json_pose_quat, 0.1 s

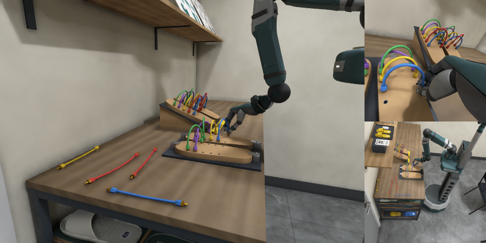R 475 -20 57, 34 29 -89, 83 -55 13, 2, tips 16 38 124, 24 55 125, 5 55 125. Base. Camera 219 822 307, 48 -84 -25, -87 -50 1
{"arm": {"position": [0.475, -0.020, 0.057], "rotation": [0.048, -0.851, -0.472, -0.226], "gripper": 0.002, "thumb": [0.016, 0.038, 0.124], "index": [0.024, 0.055, 0.125], "middle": [0.005, 0.055, 0.125]}, "base": [0.000, 0.000, 0.000]}

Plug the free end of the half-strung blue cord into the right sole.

{"arm": {"position": [0.473, -0.022, 0.053], "rotation": [0.048, -0.851, -0.471, -0.226], "gripper": 0.000, "thumb": [0.017, 0.050, 0.119], "index": [0.022, 0.048, 0.123], "middle": [0.005, 0.048, 0.122]}}
